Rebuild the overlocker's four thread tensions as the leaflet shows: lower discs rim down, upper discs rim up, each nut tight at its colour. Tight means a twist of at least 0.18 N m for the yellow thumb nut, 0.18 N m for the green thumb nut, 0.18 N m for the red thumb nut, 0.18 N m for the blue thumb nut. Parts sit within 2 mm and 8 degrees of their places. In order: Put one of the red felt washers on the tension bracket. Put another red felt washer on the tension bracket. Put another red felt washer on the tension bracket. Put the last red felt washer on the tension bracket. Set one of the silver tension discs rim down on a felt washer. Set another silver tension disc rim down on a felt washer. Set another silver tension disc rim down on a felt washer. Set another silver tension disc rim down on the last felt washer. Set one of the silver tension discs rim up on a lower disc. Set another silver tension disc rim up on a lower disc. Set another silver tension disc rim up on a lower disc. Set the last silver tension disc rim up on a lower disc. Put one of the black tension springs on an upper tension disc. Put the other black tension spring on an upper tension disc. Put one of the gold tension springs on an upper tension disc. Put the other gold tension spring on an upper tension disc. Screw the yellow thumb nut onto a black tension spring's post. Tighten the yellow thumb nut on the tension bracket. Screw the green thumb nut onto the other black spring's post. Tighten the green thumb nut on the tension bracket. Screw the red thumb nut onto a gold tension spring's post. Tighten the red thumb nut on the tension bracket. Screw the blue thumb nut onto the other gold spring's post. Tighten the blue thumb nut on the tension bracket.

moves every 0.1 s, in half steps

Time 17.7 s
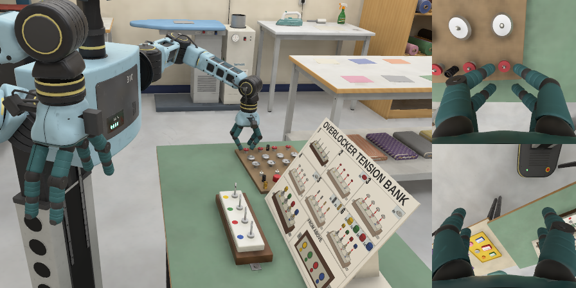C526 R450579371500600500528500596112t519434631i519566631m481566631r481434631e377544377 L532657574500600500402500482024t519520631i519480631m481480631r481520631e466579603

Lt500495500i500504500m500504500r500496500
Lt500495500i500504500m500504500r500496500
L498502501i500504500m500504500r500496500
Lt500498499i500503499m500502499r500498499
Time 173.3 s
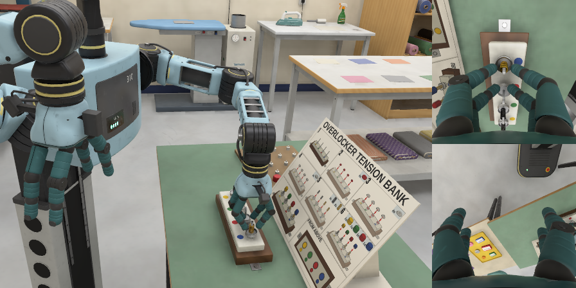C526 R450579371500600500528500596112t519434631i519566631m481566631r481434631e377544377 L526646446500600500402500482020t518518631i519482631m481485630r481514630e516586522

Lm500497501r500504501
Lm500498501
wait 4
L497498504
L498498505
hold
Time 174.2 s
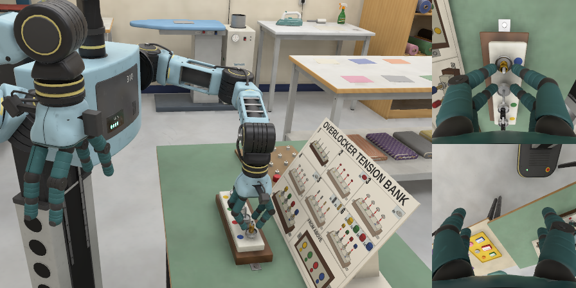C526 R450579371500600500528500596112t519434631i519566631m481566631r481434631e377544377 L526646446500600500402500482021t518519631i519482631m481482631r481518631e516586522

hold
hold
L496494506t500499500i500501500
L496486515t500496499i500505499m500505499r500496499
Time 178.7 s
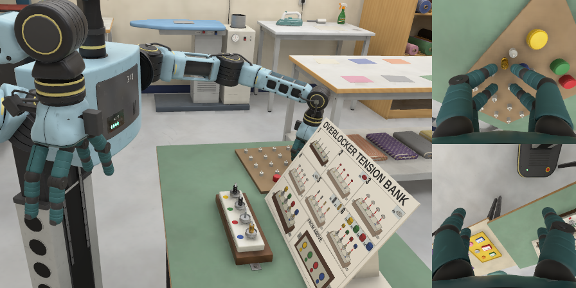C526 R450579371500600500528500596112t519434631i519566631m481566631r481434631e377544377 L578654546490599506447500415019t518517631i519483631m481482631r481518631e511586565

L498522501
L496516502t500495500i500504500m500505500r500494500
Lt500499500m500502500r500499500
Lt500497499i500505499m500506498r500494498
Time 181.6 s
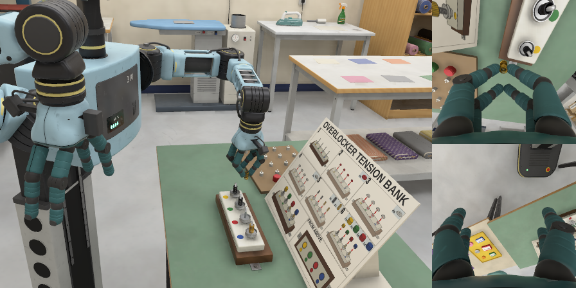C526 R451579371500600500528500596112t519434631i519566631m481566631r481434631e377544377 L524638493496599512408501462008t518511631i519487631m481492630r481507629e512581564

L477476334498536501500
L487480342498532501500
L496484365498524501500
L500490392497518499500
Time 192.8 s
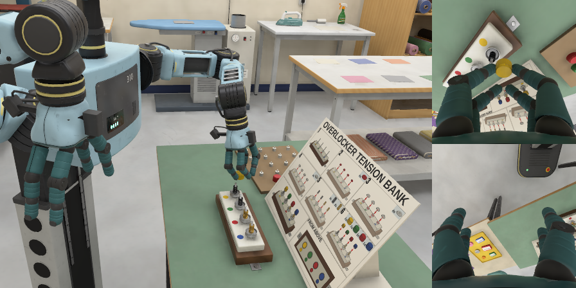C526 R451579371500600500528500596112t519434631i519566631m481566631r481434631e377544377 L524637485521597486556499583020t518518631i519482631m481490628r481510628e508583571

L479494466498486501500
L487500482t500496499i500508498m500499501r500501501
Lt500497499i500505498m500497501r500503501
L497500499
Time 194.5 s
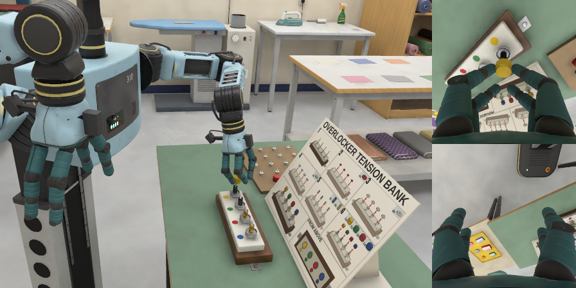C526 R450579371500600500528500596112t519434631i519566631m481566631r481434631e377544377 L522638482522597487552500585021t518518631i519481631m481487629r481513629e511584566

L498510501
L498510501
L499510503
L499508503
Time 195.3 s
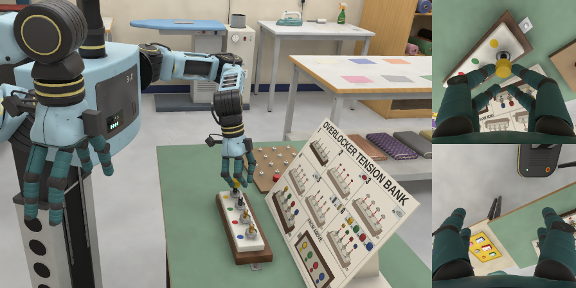C526 R450579371500600500528500596112t519434631i519566631m481566631r481434631e377544377 L522641482522597487552500585021t518518631i519481631m481487629r481513629e511585566

L495500498500546500500t500496499i500509498m500502500r500498500e495490513
L491500495500594500500t500495499i500510497m500503499r500497499
L488500494500634500500i500510497m500504499r500496499
L484500494498650501500t500493498i500512496m500505498r500495498
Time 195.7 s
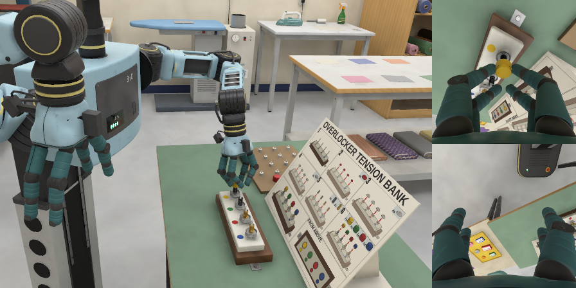C526 R450579371500600500528500596112t519434631i519566631m481566631r481434631e377544377 L521641481513597479586500552020t518517631i519481631m481490629r481510629e510584569

L483500497497656499500t500492498i500514496m500505498r500494498
L482500500497658499500t500491497i500516495m500506498r500494498
L482498504497660499500t500490496i500518493m500506497r500494497e506496490
L483500506498660501500t500489496i500520492m500507497r500493497e513498476
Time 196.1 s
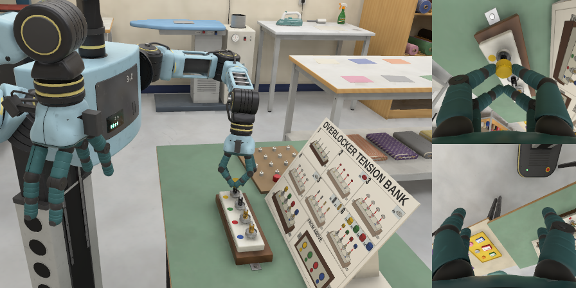C526 R450579371500600500528500596112t519434631i519566631m481566631r481434631e377544377 L518641481492597476595500469019t518517631i519482631m481493627r481506627e509584570

L485500510498658501500t500488495m500507496r500493496e518494467
L486500513498658501500e520500457
L488500517500658500500e521500455
L491498518500660500500e521500450
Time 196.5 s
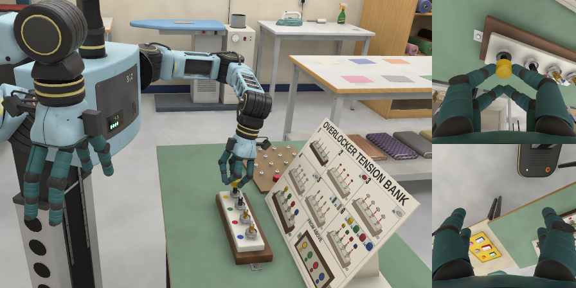C526 R450579371500600500528500596112t519434631i519566631m481566631r481434631e377544377 L515641483477597490539500408019t518517630i519482631m481494627r481506627e512584564

L496498520500660500500e520496449
L499498521500658500500e518494445
L502500519500658500500e515492448
L506500517500658500500e513490456
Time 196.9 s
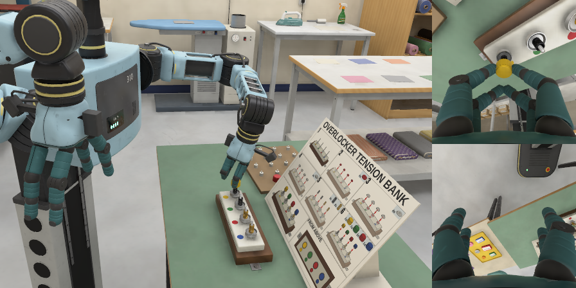C526 R450579371500600500528500596112t519434631i519566631m481566631r481434631e377544377 L515641486477597512455500410019t519517630i519483631m481494627r481506627e515583556

L510500515500658500500
L511498515500658500500
L514498511502658499500
L515498508503658501500
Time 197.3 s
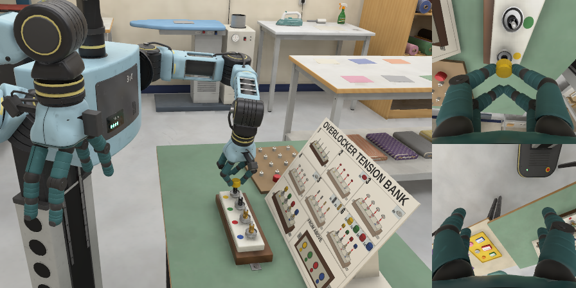C526 R450579371500600500528500596112t519434631i519566631m481566631r481434631e377544377 L518641488494597525403501475019t519517630i519483631m481494627r481506627e516581551

L515498504503658501500
L515500499501658502500
L514500498500658500500
L513500494500658500500
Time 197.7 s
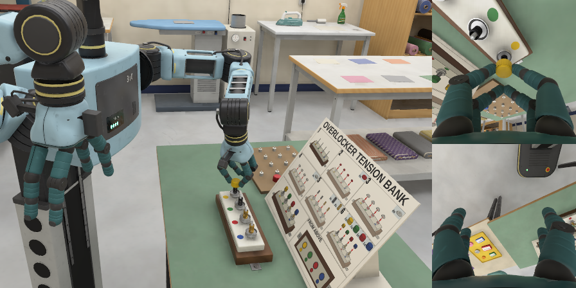C526 R450579371500600500528500596112t519434631i519566631m481566631r481434631e377544377 L521641488512597522412500548019t519517630i519483631m481494627r481506627e516579551

L509498491500658500500
L508498489500652500500t500491497i500515494m500505498r500495498e489482543
L506498493500614500500t500497499i500505498m500502499r500498499e489486532
L505498496500572500500t500501500i500499500m500499500r500501500e493490523
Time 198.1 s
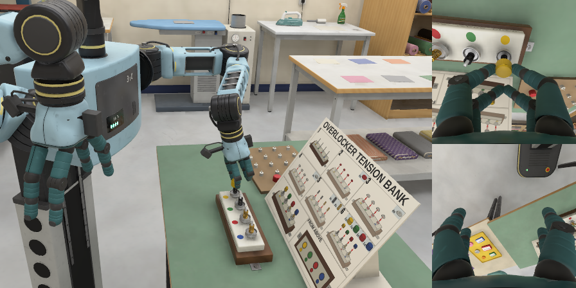C526 R450579371500600501528500596112t519434631i519566631m481566631r481434631e377544377 L522641485525597506474500597019t519517630i519482631m481493627r481506627e515577557

Lt500503500i500497500m500497500r500503500
Lt500505500i500496500m500495500r500505500
Lt500507500i500495500m500489502r500512502
Lt500504500i500497500m500488503r500513503
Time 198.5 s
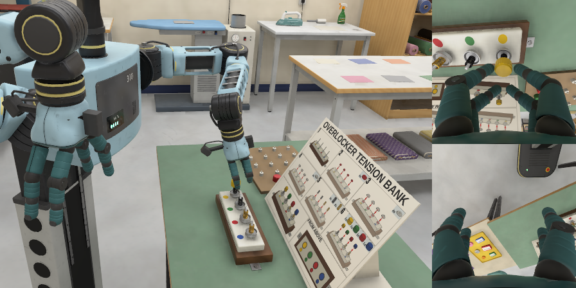C526 R451579371500600500528500596112t519434631i519566631m481566631r481434631e377544377 L523641485525597503489500599029t519522630i519477631m481488627r481511628e514576559

Lm500489503r500511503
Lr500507502
L499498503500492500500t500500501m500495502
L497494508500452500500m500497501r500503501
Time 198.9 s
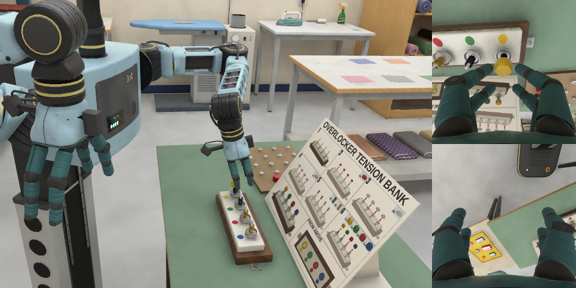C526 R450579371500600500528500596112t519434631i519566631m481566631r481434631e377544377 L523641485525597503486500599032t519524631i519476631m481477631r481522630e514576559

L494488512500404500500
L490484516500366500500
L487486515502346499500
L484490514502340499500
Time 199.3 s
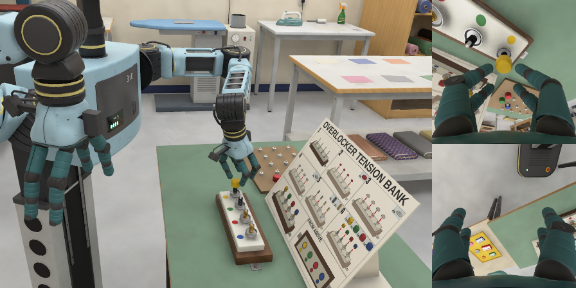C526 R450579371500600500528500596112t519434631i519566631m481566631r481434631e377544377 L522639487517597519426500568032t519524631i519476631m481476631r481524631e516577554

L481494511502338499500e506512471
L479498508502338499500e504510480
L480498505502338499500
L480500500500338500500
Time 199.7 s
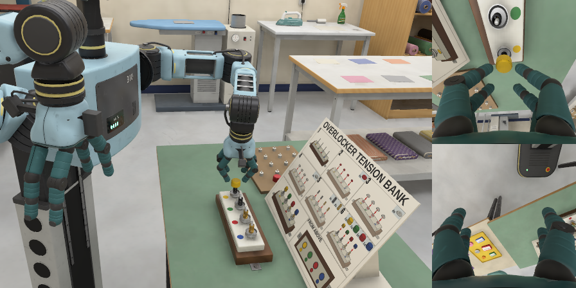C526 R450579371500600500528500596112t519434631i519566631m481566631r481434631e377544377 L518638488496597525401500486032t519524631i519476631m481476631r481524631e517579550

L480498496500338500500
L483500492500338500500
L486500489500338500500
L490500487500338500500
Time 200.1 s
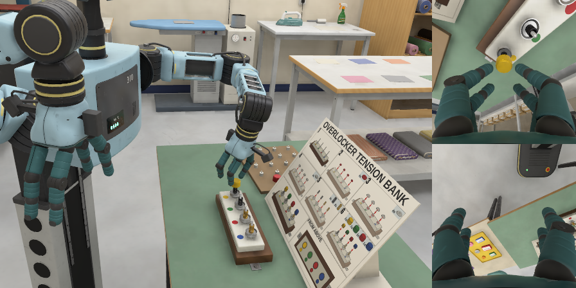C526 R450579371500600500528500596112t519434631i519566631m481566631r481434631e377544377 L515638486478597513448500415032t519524631i519476631m481476631r481524631e516582554

L493498486500338500500
L497498484501338502500e483502552
L500498482501338502500e481498553
L504500485501336502500e479496554
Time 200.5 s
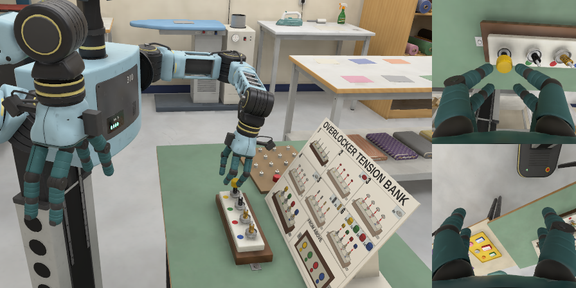C526 R450579371500600500528500596112t519434631i519566631m481566631r481434631e377544377 L515638483476597492533500405032t519524631i519476631m481476631r481524631e513582561

L508500485498336501500e479496545
L513500490498338501500
L514498491498338501500
L515498495498338501500
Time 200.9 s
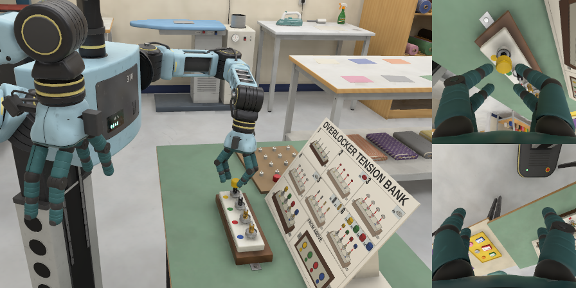C526 R450579371500600500528500596112t519434631i519566631m481566631r481434631e377544377 L517638481489597477589500455032t519524631i519476631m481476631r481524631e510582568

L517498499498338501500
L517502503498338501500
L516506506498336501500e507498488
L514510511498336501500
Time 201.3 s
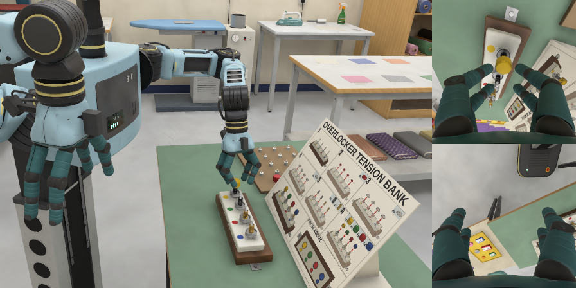C526 R450579371500600500528500596112t519434631i519566631m481566631r481434631e377544377 L521639481513597478586500551032t519524631i519476631m481476631r481524631e509582570

L512510512499344498500t500494500i500506500m500506500r500495500
L508508512499382498500i500510500m500510500
L503504507499426498500t500494500i500505500m500505500r500495500
Lt500494500m500505500r500495500
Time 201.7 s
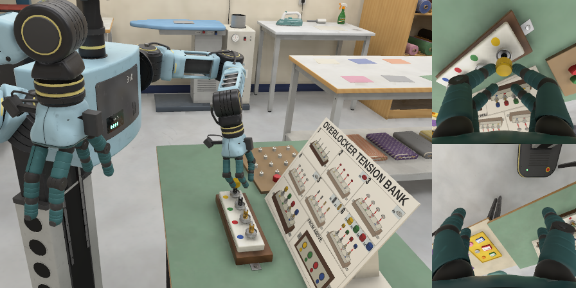C526 R450579371500600500528500596112t519434631i519566631m481566631r481434631e377544377 L522640483523597489541500591022t519519632i519481632m481483631r481519631e512583565

Lt500499499i500500499m500503500r500495500
Lt500497499i500503499m500501500r500499500
L498500501500508500500t500493497i500511496m500507497r500493497
L496500497500550500500t500488496i500518494m500514494r500487494
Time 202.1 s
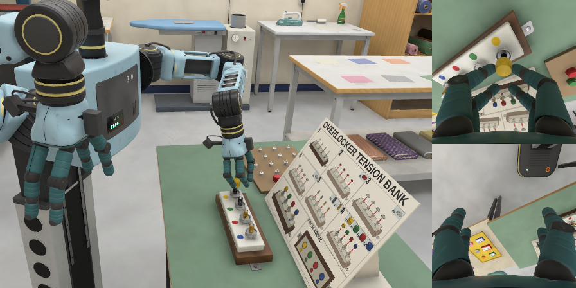C526 R451579371500600500528500596112t519434631i519566631m481566631r481434631e377544377 L523640483523597490540500592020t519518631i519481631m481487630r481514630e512583565

L492500493500598500500t500486494i500522491m500517492r500483492
L487498491500636500500r500488494
L483498492500654500500t500486495m500508497r500492497e486490531
L480498494498662501500i500521492e491488522
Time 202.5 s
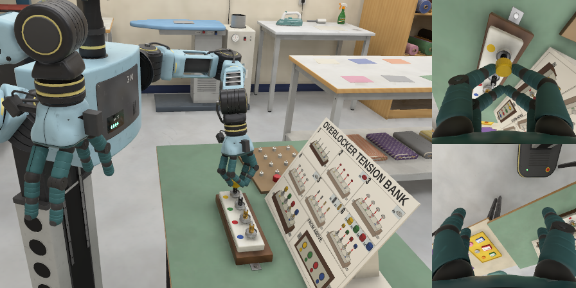C526 R451579371500600500528500596112t519434631i519566631m481566631r481434631e377544377 L521641481511597478590500544019t519517631i519482631m481495627r481507627e510583569

L479498499497664499500
L479498503498664501500
L479498508498664501500
L481498511498666501500
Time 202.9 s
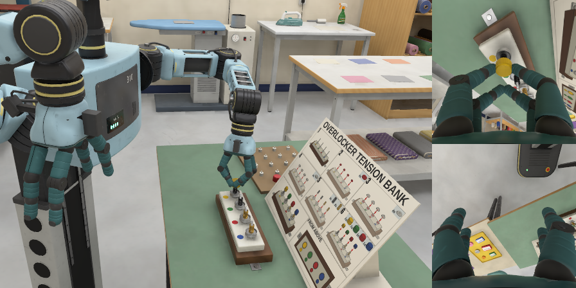C526 R450579371500600500528500596112t519434631i519566631m481566631r481434631e377544377 L518640480492597476595500468019t519517631i519482631m481495627r481507627e510582569

L483498515498666501500
L487498519498666501500
L490498520500666500500e522496448
L493498523500666500500e521492446
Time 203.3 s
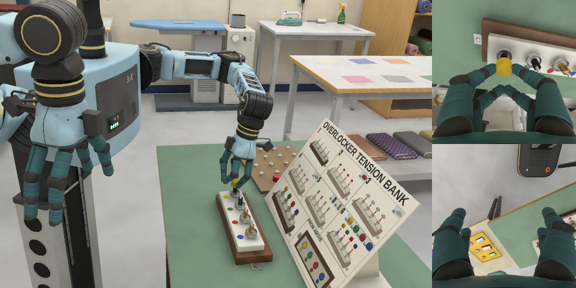C526 R450579371500600500528500596112t519434631i519566631m481566631r481434631e377544377 L515640483475597494523500403019t519517631i519482631m481495627r481507627e513583562

L498500523500666500500e519490447
L504498522500664500500e516490450
L508498521500664500500e514490454
L511498519500664500500e511488462
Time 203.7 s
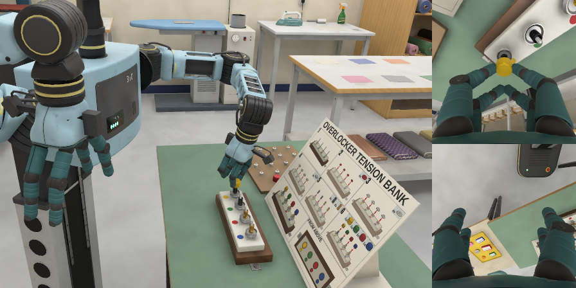C526 R450579371500600500528500596112t519434631i519566631m481566631r481434631e377544377 L515640487480597516439500421019t519517631i519483631m481495627r481507627e516581555

L514500516500666500500e508486470
L516498510500666500500
L519498507502666499500
L519498502502664499500
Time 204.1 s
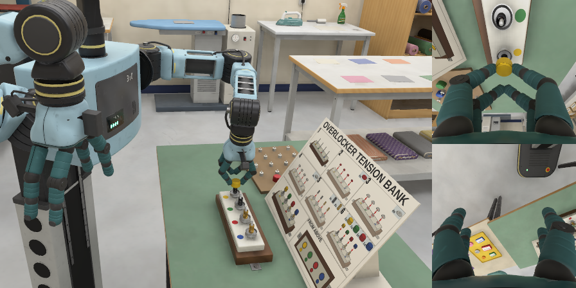C526 R450579371500600500528500596112t519434631i519566631m481566631r481434631e377544377 L519641488500597525400500499019t519517631i519483631m481495627r481507627e517579551

L519498498502664499500
L517498494500664500500
L515500490500664500500
L512500488500664500500
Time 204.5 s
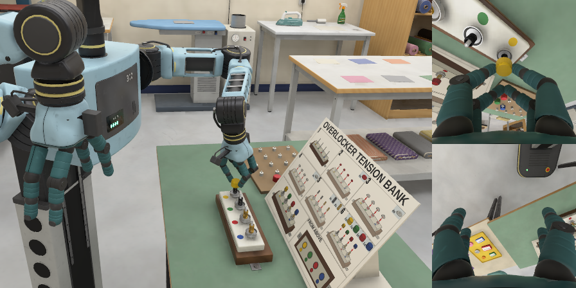C526 R450579371500600500528500596112t519434631i519566631m481566631r481434631e377544377 L522641487520597516436500577019t519517631i519483631m481495627r481507627e516577553

L507498486502658499500t500490496i500516494m500506497r500494497
L504498489502620499500t500496499i500505498m500502499r500498499
L501498493502574499500t500501500i500499500m500499500r500501500
L499500498500536500500t500503500i500497500m500497500r500503500
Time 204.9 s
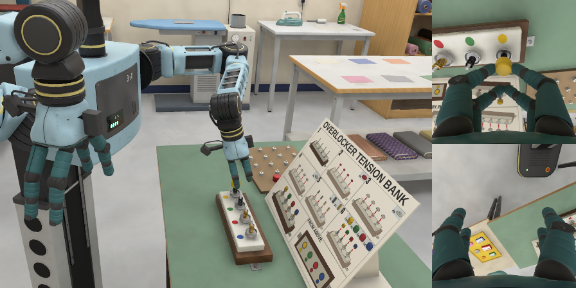C526 R450579371500600500528500596112t519434631i519566631m481566631r481434631e377544377 L523640485526597502493500600022t519518631i519481632m481494628r481508628e514575559

Lt500505500i500496500m500495500r500505500
L498500501t499508500i500494500m500487502r500511502
Lt499504500i500496500m500486503r500512503
Li500498500m500488503r500511503
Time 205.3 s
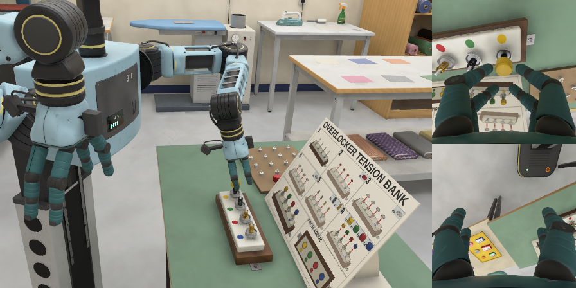C526 R450579371500600500528500596112t519434631i519566631m481566631r481434631e377544377 L523641484526597501497500600033t519525631i519476632m481482630r481518630e514575559

hold
L497498504500490500500m500496501r500504501
L497494508500450500500
L495490513500402500500e509498467
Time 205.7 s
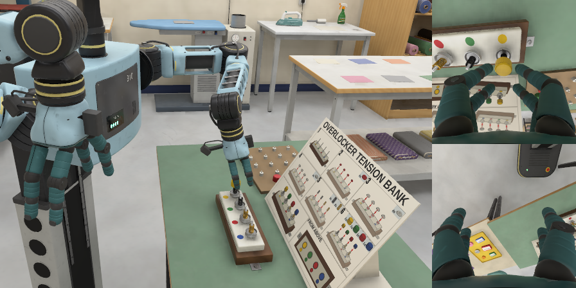C526 R450579371500600500528500596112t519434631i519566631m481566631r481434631e377544377 L523640485525597504485500599033t518524631i519475632m481477631r481523631e514575559

L492486517500364500500m500499500r500501500e513500456
L488486517500344500500e513504456
L485490516500338500500e511508462
L482496513499336498500
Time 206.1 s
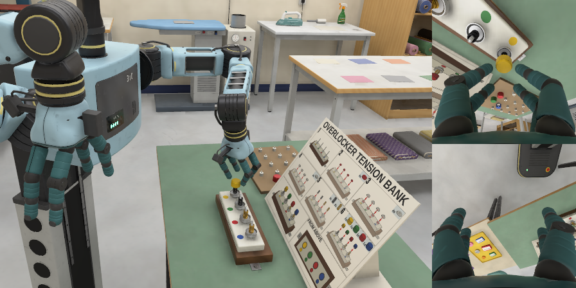C526 R450579371500600500528500596112t519434631i519566631m481566631r481434631e377544377 L521638488514597521417500556033t518524631i519475632m481476631r481524631e516576553

L480498509502336499500
L478498506502334499500
L479498501500334500500
L480500496500336500500
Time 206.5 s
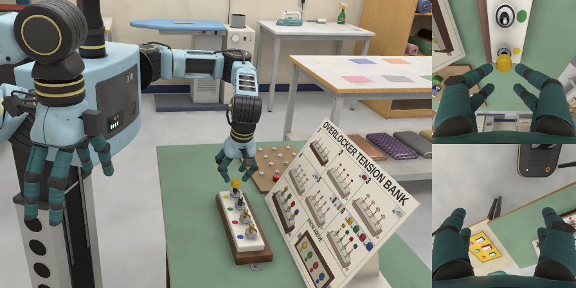C526 R450579371500600500528500596112t519434631i519566631m481566631r481434631e377544377 L517638488492597524405500470033t518524631i519475632m481476631r481524631e517579551

L483500492500336500500
L484500490500336500500e492506530
L488500488500336500500
L491498486500336500500
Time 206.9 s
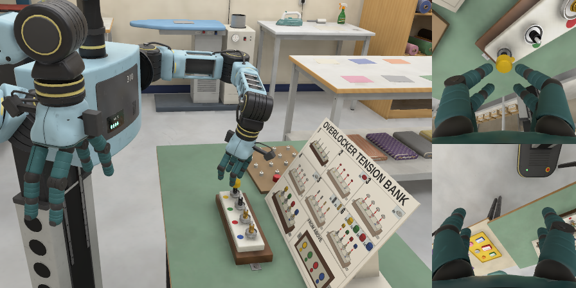C526 R450579371500600500528500596112t519434631i519566631m481566631r481434631e377544377 L515638486477597509464500407033t518524631i519475632m481476631r481524631e515580555

L497498484501334502500
L500498482499334503500
L506498484499334503500
L508500485498336501500
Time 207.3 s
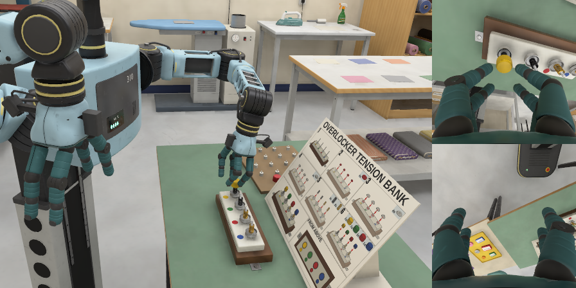C526 R450579371500600500528500596112t519434631i519566631m481566631r481434631e377544377 L515638482478597487551500414033t518524631i519475632m481476631r481524631e513581563

L512500488498336501500
L514498491498336501500e482492537
L515498495498336501500e487492524
L517498499498334501500e493488514
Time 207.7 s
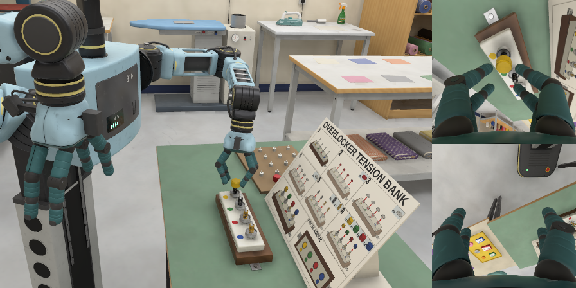C526 R450579371500600500528500596112t519434631i519566631m481566631r481434631e377544377 L518638480496597475599500485033t518524631i519475632m481476631r481524631e510581569

L517502503498334501500
L516506506498334501500
L514510511498336501500
L513512514499342498500t500494500i500506499m500505500r500494500
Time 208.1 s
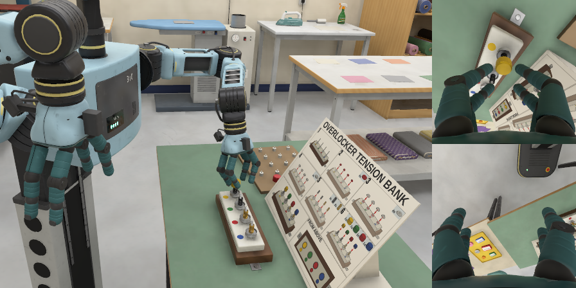C526 R450579371500600500528500596112t519434631i519566631m481566631r481434631e377544377 L521640482517597481574500568033t518524631i519476632m481476631r481524631e510581569

L510508511499380498500t500490500r500490500
L505504506499426498500t500495500i500506500m500505500r500495500
L502500504499464498500t500498500i500505500m500505500r500495500
Lt500501500i500500499m500505500r500497500
